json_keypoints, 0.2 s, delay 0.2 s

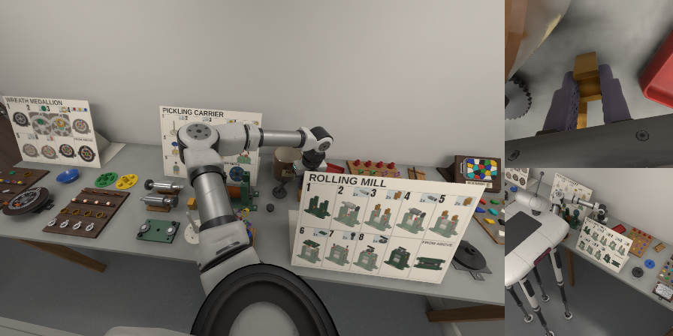R 712 -130 919, 1 0 -100, 30 -95 0, 21. Base. Head 9 46. Camera 249 12 1458, 69 10 -72, 15 -99 0
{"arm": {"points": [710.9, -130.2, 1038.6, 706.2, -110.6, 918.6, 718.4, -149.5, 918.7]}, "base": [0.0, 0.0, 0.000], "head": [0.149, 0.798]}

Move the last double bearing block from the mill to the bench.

{"arm": {"points": [710.6, -129.9, 1035.6, 704.0, -103.7, 915.5, 720.5, -156.4, 915.8]}, "base": [0.0, -0.1, 0.000], "head": [0.147, 0.798]}
